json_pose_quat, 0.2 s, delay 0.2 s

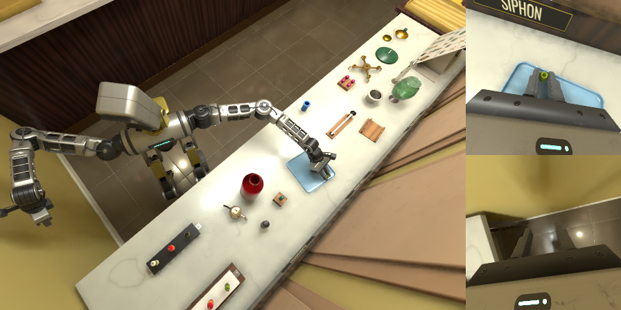R 236 -529 970, 13 -39 -91, -95 -31 0, 45. L 534 706 841, 73 29 -61, 37 -93 0, 18. Base. Camera 618 96 1905, -33 18 -92, 41 91 4
{"right": {"position": [0.236, -0.529, 0.970], "rotation": [0.123, 0.791, -0.575, 0.169], "gripper": 0.045}, "left": {"position": [0.534, 0.706, 0.841], "rotation": [0.082, -0.882, -0.168, -0.432], "gripper": 0.018}, "base": [0.000, 0.000, 0.000]}

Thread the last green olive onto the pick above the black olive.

{"left": {"position": [0.537, 0.683, 0.878], "gripper": 0.016}}
